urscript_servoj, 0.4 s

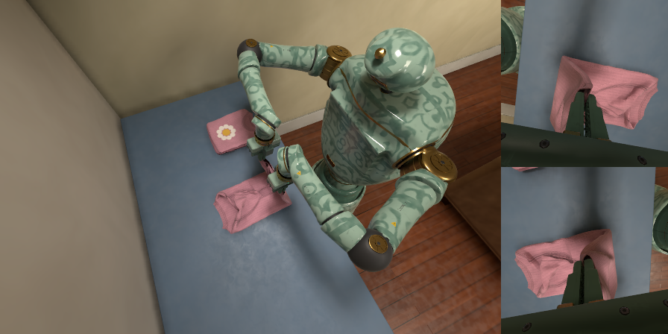R joints 110 29 -97 113 125 -101 21, 444 -84 182, 5 0 -100, -100 -6 -5, 2. L joints 109 25 -96 113 126 -103 33, 433 66 181, 5 1 -100, 100 7 5, 4. Torso joints 271. Base. Camera 642 322 971, -16 -43 -89, -92 38 -2
servoj([1.9247, 0.5000, -1.6964, 1.9686, 2.1851, -1.7634, 0.3707]) # right
rq_move(249) # right
servoj([1.9071, 0.4412, -1.6759, 1.9695, 2.1935, -1.7974, 0.5825]) # left
rq_move(246) # left
set_torso([0.271])
set_base([0.000, 0.000, 0.0000])

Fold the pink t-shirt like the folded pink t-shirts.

servoj([1.9249, 0.5023, -1.6961, 1.9716, 2.1839, -1.7628, 0.3714]) # right
rq_move(255) # right
servoj([1.9081, 0.4394, -1.6762, 1.9697, 2.1940, -1.7975, 0.5845]) # left
rq_move(240) # left
set_base([0.031, 0.003, -0.0001])
